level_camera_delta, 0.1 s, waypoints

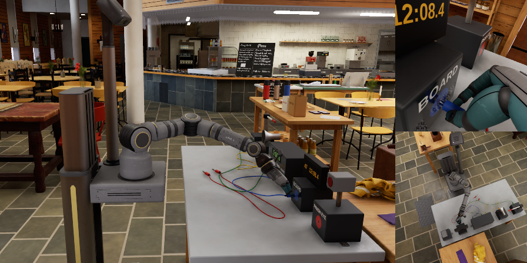R 368 537 1232, 52 85 9, 15 1 -99, 2, tips 13 30 104, 13 50 106, 5 38 53. Base. Camera 588, 0 23 97, 100 -2 0

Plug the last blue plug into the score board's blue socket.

R501500501500500500498t504524490i505476489m500500500 B500500500
